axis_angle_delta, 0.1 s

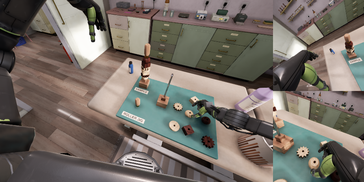R 440 -287 87, 10 36 -93, 97 -24 1, 42, tips 15 8 124, 16 86 125, 6 43 74, -10 40 66, -21 39 59. L 533 247 456, 0 0 -100, -100 0 0, 96, tips 15 12 123, 21 -106 124, 4 -106 125, -13 -107 122, -28 -104 102. Camera 98 11 630, 62 10 -77, 16 -99 0

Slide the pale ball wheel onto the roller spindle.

right position: -0.1 0.1 0.0; gripper: 4.1; thumb: 0.0 0.0 0.0; index: 0.0 0.0 0.0; middle: 0.0 0.0 0.0; ring: 0.0 0.0 0.0; little: 0.0 0.0 0.0
left position: 0.0 0.0 0.0; rotation: -0.91 -0.18 0.37 0.1
